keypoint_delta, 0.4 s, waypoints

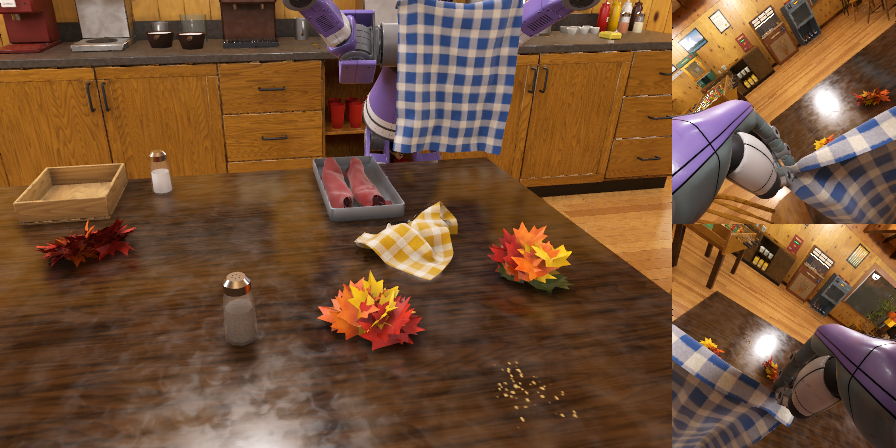R 154 45 1161, 0 99 -17, 4 -17 -98, 0, tips 15 48 121, 21 56 125, 4 51 123, -13 50 122. L 374 46 1169, 0 99 -17, -5 17 99, 0, tips 15 -44 122, 21 -56 125, 5 -55 123, -13 -54 122. Base. Camera 1258, 0 44 90, 100 0 0

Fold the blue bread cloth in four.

R499500500500500500500500500t502509496i499488495m500499499r500500500 L499500500500500500500500500t502487494i499509497m500503499r500500500 B498456511
